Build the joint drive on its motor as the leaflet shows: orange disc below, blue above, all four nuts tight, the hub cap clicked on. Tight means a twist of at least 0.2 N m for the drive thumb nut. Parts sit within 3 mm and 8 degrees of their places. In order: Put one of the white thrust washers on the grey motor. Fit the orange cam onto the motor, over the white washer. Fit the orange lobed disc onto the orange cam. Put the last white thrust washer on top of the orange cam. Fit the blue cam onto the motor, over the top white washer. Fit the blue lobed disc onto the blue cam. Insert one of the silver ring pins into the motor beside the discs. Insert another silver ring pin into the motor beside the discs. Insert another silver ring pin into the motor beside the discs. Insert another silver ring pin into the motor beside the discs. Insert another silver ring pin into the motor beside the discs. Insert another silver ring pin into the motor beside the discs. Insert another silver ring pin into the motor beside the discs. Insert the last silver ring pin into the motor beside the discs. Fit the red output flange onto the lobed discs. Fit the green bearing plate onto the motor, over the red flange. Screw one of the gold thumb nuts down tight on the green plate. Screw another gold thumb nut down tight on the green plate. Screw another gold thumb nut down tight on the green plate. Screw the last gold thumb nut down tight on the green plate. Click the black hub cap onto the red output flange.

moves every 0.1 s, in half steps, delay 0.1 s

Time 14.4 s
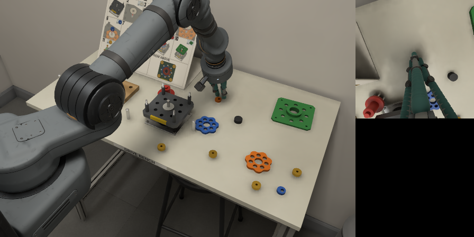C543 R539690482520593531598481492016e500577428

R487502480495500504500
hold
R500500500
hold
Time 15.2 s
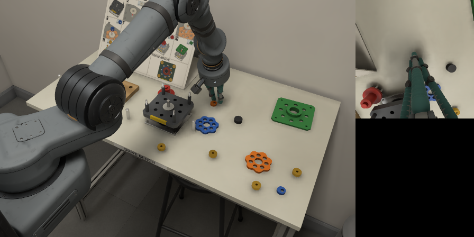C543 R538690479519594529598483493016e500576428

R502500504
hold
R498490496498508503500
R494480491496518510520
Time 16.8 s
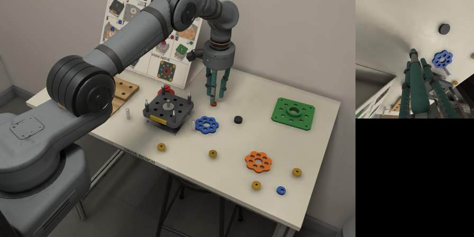C543 R534684475500600500566500425036e498585435

R500502500
R499516502
R500530500
R502534501
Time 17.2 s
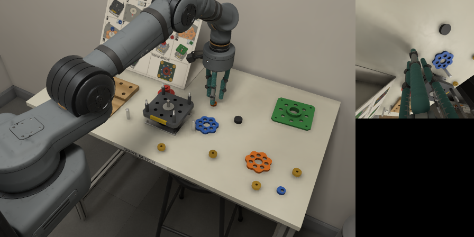C543 R533687475499600500566500425035e499587435

R502528501
R500516500
hold
hold
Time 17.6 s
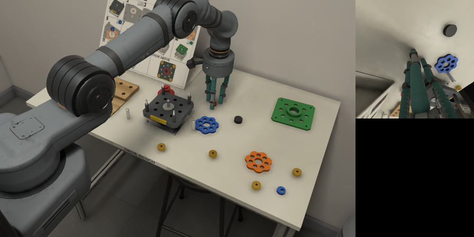C543 R534691475500600500566500425036e499590436

hold
R500500500500500500480
hold
hold
hold
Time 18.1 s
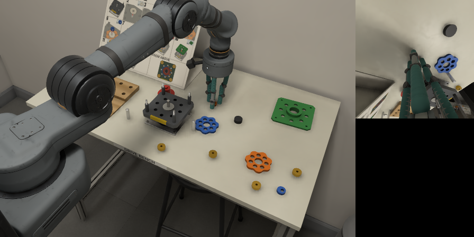C543 R534691475500600500566500425024e499590436

hold
hold
hold
R500500500500500500504
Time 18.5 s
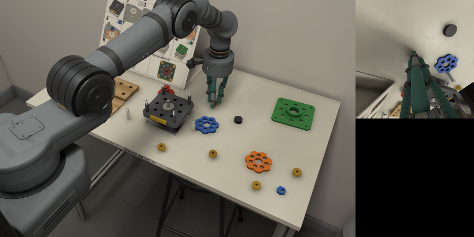C543 R534691475500600500566500425023e499590436

R500492500
R500478500
R500476500
R498488499
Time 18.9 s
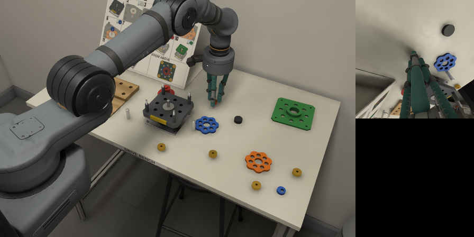C543 R534688475500600500566500425023e499587435

hold
R500500500
hold
R500486500
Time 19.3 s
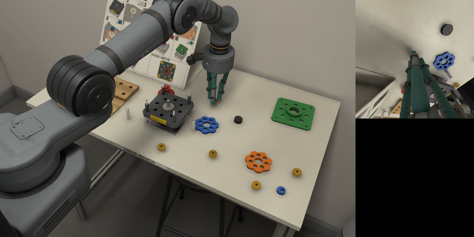C543 R534687475499600500566500425023e499587435

R498464499500496500500
R489436495500478500500
R475412487500452500500
R462412478498426499500
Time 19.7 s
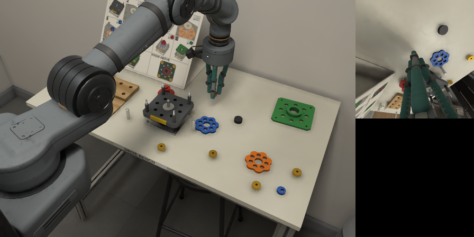C543 R530672473501600501583500444023e496575433

R449428473497406501500
R443450471497396501500
R444466472496392502500
R445474471496390502500e477458469
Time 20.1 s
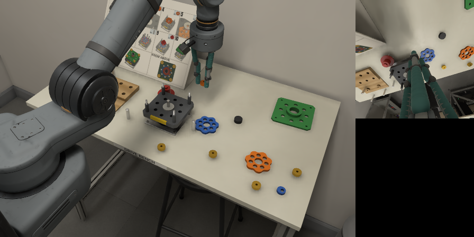C543 R519662468501600500598499518023e489559427

R444478470497390501500e478462467
R444482470499390502500e474464470
R443484471499392502500e474468474
R443488474497392501500
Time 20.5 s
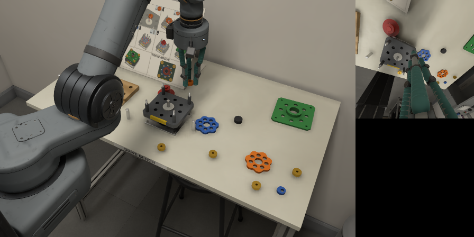C543 R506658462501600501554499584023e483550420

R444496472497392501500
R449516473497398501500
R454540476499408502500
R466552483499432502500
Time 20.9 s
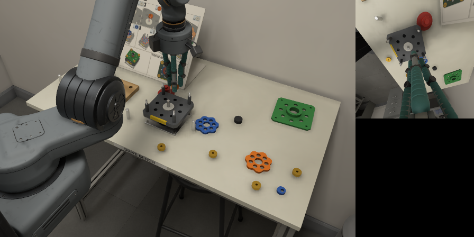C543 R496663456501600500484500599023e478548417

R482550491499464502500
R495536497
R498516499500498500500
hold
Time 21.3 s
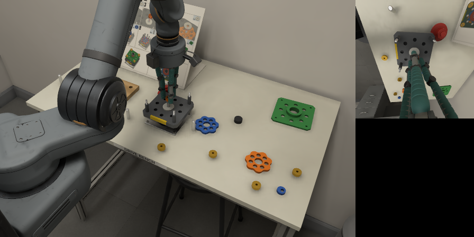C543 R494669456500600499474501597023e479551420

hold
hold
R502504501
R502506501
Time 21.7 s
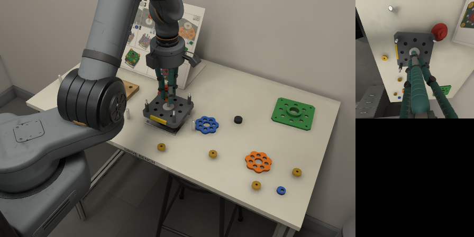C543 R494669456500600499474501597023e479551420

R500506500
R500508500
R500510500
R500508500
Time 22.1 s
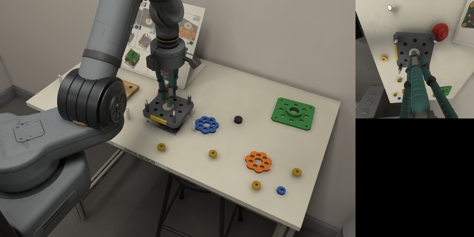C543 R494671456500600499474501597023e479552421

R500504500
R500502500
hold
hold
R500508500
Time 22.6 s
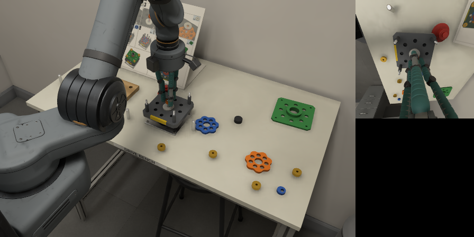C543 R494672456500600500474501597023e479552421

R500516500
R500522500
R500520500
R500512500
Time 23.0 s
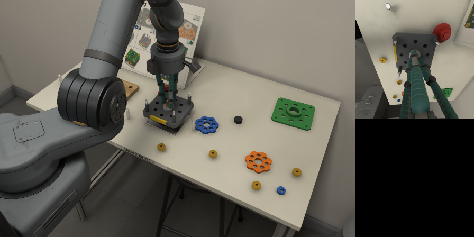C543 R494676456500600499474501597023e480555423

R500506500
hold
hold
R500500500501500498510
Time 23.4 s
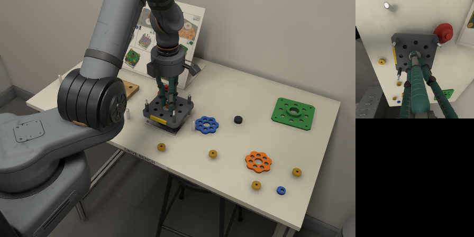C543 R494676456500600500474501597023e480555424

hold
hold
hold
R500496500
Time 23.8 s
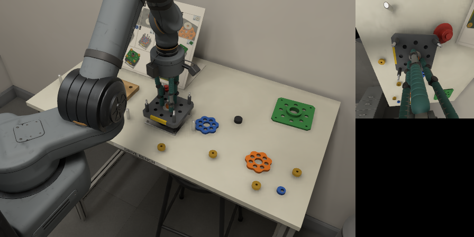C543 R494676456501600500474500597033e480555423

R500476500
R504452498500500500540
R521434485500506500540
R545430469499516502540
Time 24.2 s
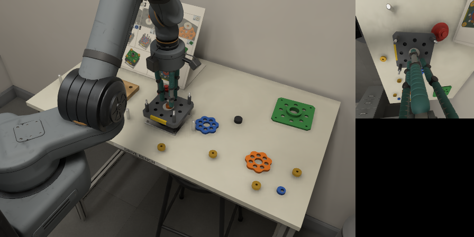C543 R497665454501600500477500597043e479549418

R573454451499526502540
R595488439499534502540
R604516431499538502536
R604526431500536500500
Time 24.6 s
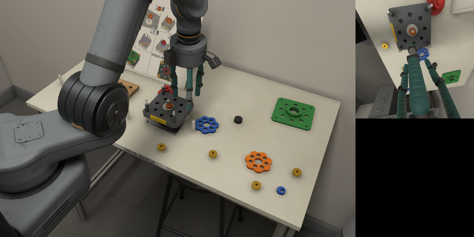C543 R517664440500600500502500600078e489548408

R603530433501536498500
R602530434500536500500
R602530434500536500500
R602530434499536497500
